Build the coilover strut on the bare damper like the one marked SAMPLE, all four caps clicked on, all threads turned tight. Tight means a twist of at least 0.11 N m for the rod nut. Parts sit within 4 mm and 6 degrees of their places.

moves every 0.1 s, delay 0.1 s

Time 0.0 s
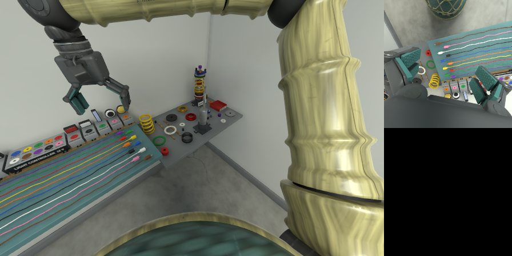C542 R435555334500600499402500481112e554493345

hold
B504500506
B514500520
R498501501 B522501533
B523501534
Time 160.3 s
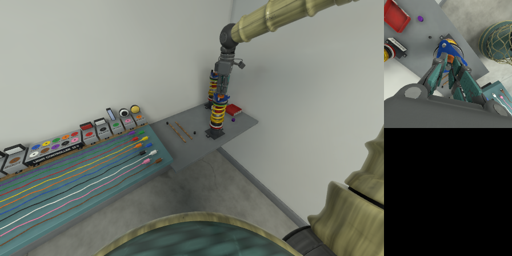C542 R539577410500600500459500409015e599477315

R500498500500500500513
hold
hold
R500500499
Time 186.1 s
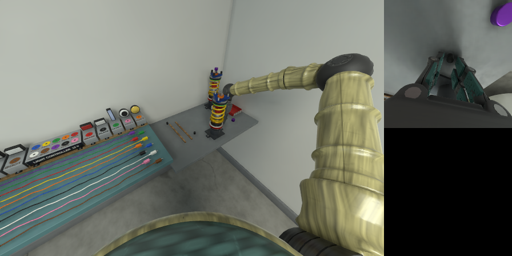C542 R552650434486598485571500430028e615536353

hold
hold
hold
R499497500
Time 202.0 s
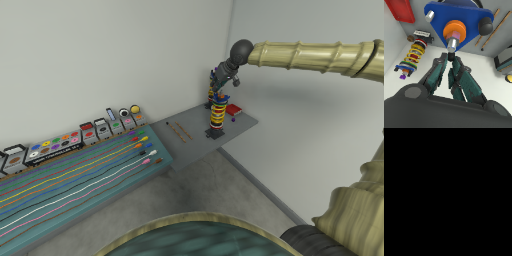C542 R532576421473581553411500455014e646527322

R500500499
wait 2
R499504499
R499509499
R500511499
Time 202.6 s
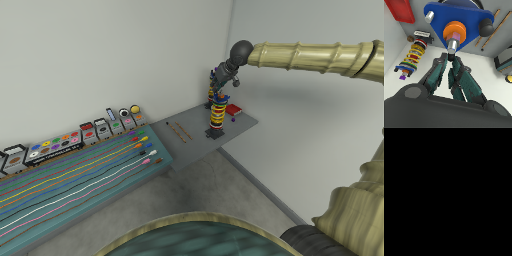C542 R532577421473581553411500455014e646527322

R500510499
hold
R500510500
hold
hold
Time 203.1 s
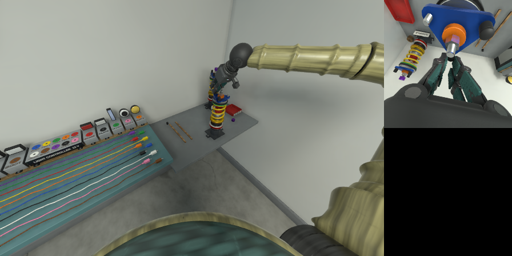C542 R532578421473580553411500455014e646527322

R500506500
R500502500
R500498500500500500500
R500495500e502503500
hold
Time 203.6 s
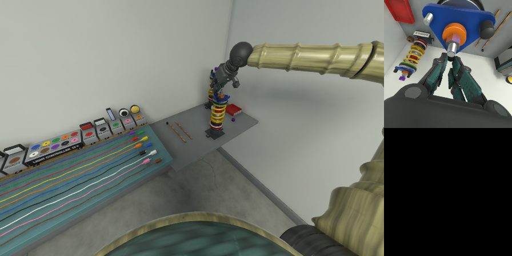C542 R532578421473580553411500455014e646527322

R499498500
hold
hold
R500499499
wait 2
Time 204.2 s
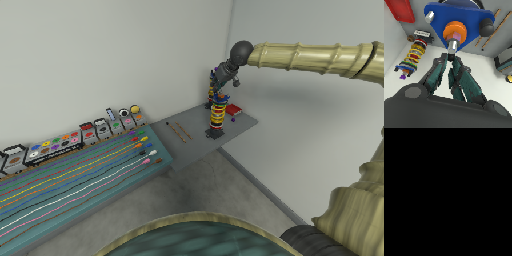C542 R532577421473580553411500455014e646528322

R499497500
R499494500
R499492499
R500493499
R500496500
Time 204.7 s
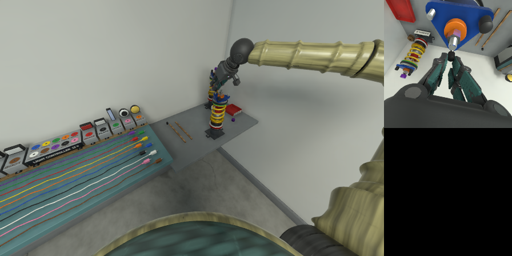C542 R532575421473580553411500455014e646527322

hold
R499502500
R499504500
R499505500
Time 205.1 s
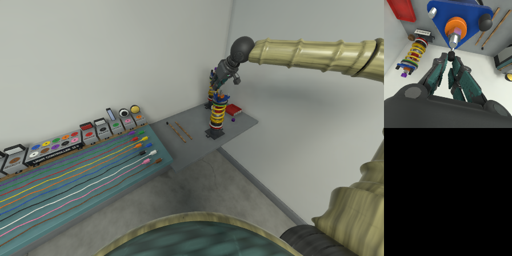C542 R532574421473580553411500455014e646527322

R500506500
hold
hold
hold
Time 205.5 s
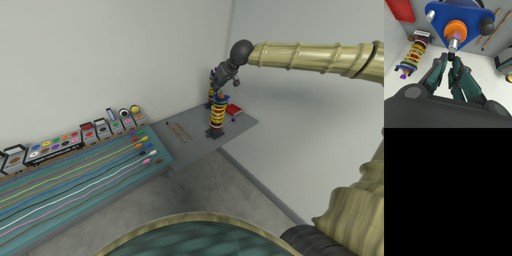C542 R532576421473580553411500455014e646527322

R499503499
R499507499
hold
hold
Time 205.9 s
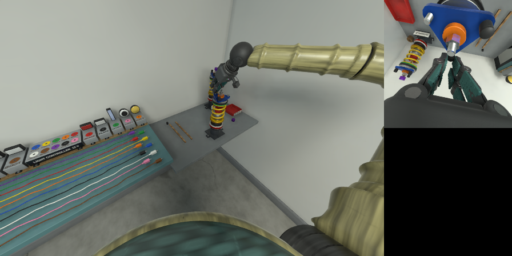C542 R532578421473580553411500455014e646528322

R500500500
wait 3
R499500500500500500510
hold
hold
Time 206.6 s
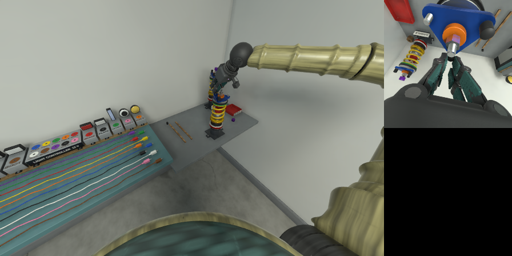C542 R532578421473580553411500455016e646528322

hold
R500495499
R500488499
R499487499498500499500
